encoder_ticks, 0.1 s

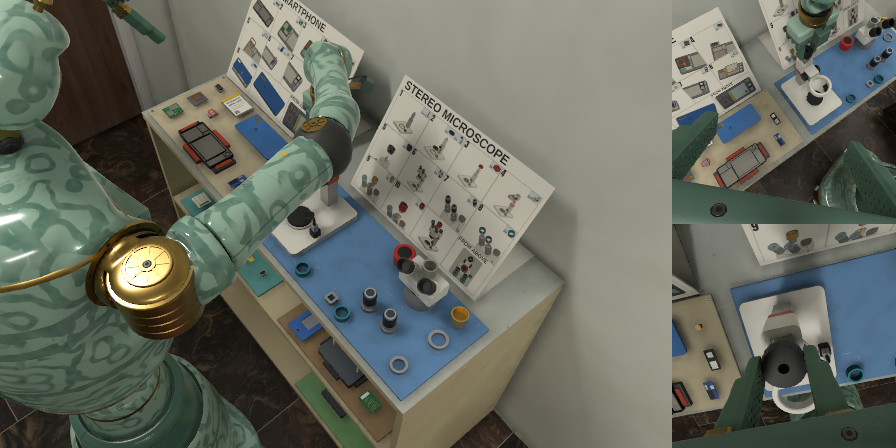R joints 96 7 -110 51 130 -90 -97, 594 -81 209, 0 0 -100, -24 -97 0, 34. L joints 92 54 -50 118 129 -106 -143, 453 175 496, 40 -46 -79, -85 -50 -14, 110. Torso joints 369. Base. Camera -123 -657 1139, 48 37 -80, 61 -79 0
3145,2122,797,2627,3529,1026,941,34,3100,2659,1474,3388,3519,841,420,110,369,0,0,2048

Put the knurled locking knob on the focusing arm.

3139,2123,797,2628,3523,1032,939,24,3100,2659,1474,3389,3519,841,420,110,369,0,0,2048
